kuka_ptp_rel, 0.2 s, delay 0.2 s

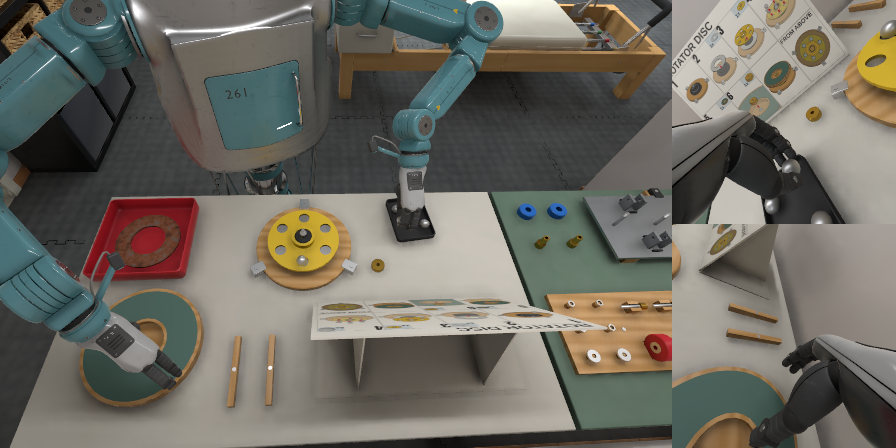R joints 70 61 -76 88 79 -51 -3, 536 -335 89, -9 -5 -99, 87 49 -10, 89, tips 15 -5 124, 21 99 126, 4 99 125. L joints 71 67 -95 126 30 -52 65, 424 243 59, 1 0 -100, -97 25 -1, 18, tips 15 -30 125, 24 -62 125, 6 -63 126. Torso joints 348. Base. Camera 789 -115 736, -50 25 -83, 40 92 3

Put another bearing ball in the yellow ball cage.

R: PTP_REL {A1 -0.13, A2 -0.05, A3 -0.05, A4 -0.08, A5 -0.05, A6 0.14, A7 -0.01}
L: PTP_REL {A1 1.10, A2 -7.65, A3 -0.68, A4 -0.75, A5 -0.40, A6 -4.33, A7 2.31}
L: GRIP(2.9)
SET_torso({t1 1.2})
